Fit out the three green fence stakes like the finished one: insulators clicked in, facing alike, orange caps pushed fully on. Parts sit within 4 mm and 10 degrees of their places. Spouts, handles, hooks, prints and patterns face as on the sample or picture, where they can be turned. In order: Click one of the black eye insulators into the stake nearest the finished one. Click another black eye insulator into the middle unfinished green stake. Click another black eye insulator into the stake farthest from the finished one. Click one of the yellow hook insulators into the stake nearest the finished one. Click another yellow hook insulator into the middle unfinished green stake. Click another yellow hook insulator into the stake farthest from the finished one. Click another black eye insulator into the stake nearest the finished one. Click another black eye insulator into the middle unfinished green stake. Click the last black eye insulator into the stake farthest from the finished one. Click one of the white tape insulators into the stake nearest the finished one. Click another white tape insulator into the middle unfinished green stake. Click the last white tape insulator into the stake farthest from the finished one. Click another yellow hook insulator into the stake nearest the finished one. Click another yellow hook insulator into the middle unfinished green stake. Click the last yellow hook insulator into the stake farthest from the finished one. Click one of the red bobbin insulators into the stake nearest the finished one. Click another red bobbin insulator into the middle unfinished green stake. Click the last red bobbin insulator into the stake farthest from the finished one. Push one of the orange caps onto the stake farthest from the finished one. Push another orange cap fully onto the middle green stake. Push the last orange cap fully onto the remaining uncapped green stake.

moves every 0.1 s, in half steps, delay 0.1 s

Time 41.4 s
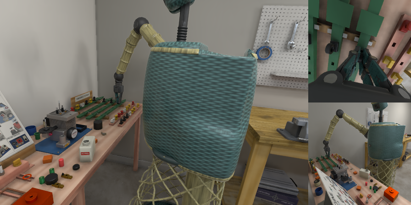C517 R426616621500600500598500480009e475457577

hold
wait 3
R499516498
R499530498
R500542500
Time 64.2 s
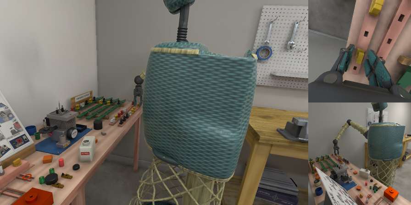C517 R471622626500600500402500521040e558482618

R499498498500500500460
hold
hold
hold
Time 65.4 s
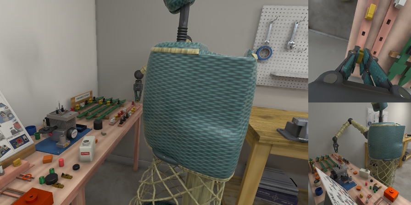C517 R469607625500600500402500521012e563476615

R414460466e430476494
R404484461500500500500e408484497
R402496459e401488495
R401500457e398492492
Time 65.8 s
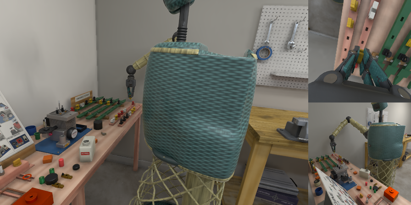C517 R451600618501600500402501521012e550470613

R399502458e399496490
R401506457e399500488
R414520464
R434538474
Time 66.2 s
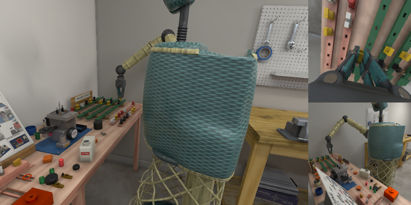C517 R430601609501600500402501521012e527468610

R461548484
R484546495
R498534501
R502518499
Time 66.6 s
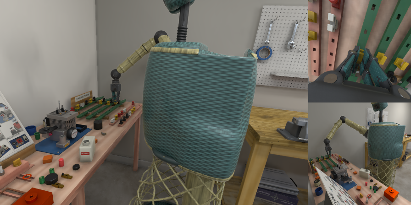C517 R423611606500600500402500521012e513472609

R502506499
R500502500
hold
R499500498
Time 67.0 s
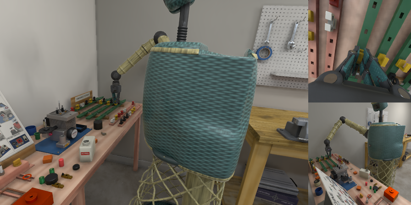C517 R423612606500600500402500521012e512473609

hold
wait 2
R502502499
R501504497
R499508498
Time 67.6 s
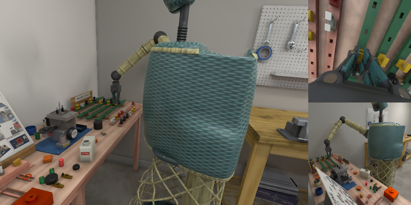C517 R423613606500600500402500521012e511473609

R499510498500500500509
R499514498e497512505
R499516498
hold
